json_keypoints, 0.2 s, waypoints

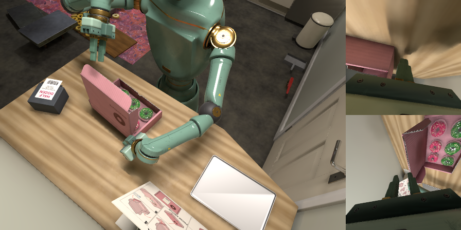R 535 -30 333, 60 35 -72, -77 1 -64, 24. L 629 161 36, -2 -68 -74, 100 -3 -1, 0. Base. Camera 832 487 873, -45 -27 -85, -62 78 8
{"right": {"points": [463.1, -71.6, 419.2, 552.4, -29.9, 347.3, 518.2, -29.3, 318.9]}, "left": {"points": [632.0, 242.2, 124.8, 639.2, 160.8, 36.3, 619.2, 161.4, 36.4]}, "base": [0.0, 0.0, 0.000]}

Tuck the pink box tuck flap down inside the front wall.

{"right": {"points": [548.2, -43.3, 444.5, 593.8, -2.0, 341.0, 574.4, -1.7, 334.6]}, "left": {"points": [644.2, 257.6, 134.5, 651.5, 176.3, 45.9, 631.6, 176.8, 46.0]}, "base": [0.1, -0.3, 0.001]}
